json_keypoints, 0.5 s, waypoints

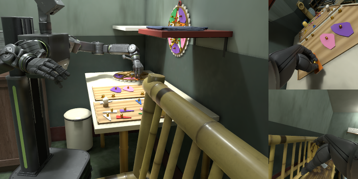R 390 -576 258, 72 1 -69, 53 -65 54, 81, tips 13 -10 103, 18 89 104, 3 90 105, -11 90 102, -24 88 86. L 529 316 65, 0 -1 -100, -45 89 -1, 5, tips 12 -31 105, 20 -49 105, 5 -48 105, -8 -34 53, -18 -33 47. Base. Camera 694 -1237 437, -11 95 -29, 99 12 1
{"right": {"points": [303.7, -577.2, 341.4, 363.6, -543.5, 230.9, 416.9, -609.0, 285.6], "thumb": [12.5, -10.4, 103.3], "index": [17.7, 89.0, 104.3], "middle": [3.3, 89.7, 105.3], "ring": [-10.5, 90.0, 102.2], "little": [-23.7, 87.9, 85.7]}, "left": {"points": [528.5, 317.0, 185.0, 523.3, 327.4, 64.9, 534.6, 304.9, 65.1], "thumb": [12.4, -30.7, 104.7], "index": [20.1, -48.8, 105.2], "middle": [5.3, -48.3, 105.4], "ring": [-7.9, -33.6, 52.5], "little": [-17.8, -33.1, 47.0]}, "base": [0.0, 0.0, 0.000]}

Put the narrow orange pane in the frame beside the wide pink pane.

{"right": {"points": [303.7, -577.1, 341.4, 363.5, -543.4, 230.9, 416.8, -608.9, 285.6], "index": [17.8, 89.0, 104.3], "middle": [3.3, 89.6, 105.3], "ring": [-10.6, 89.9, 102.2]}, "left": {"points": [529.9, 481.1, 185.1, 523.5, 488.4, 65.1, 536.5, 473.2, 65.1], "thumb": [13.1, -35.7, 102.7], "index": [19.4, -46.6, 104.6], "middle": [5.2, -46.4, 104.6], "ring": [-8.0, -33.7, 52.9], "little": [-17.6, -33.1, 47.4]}}
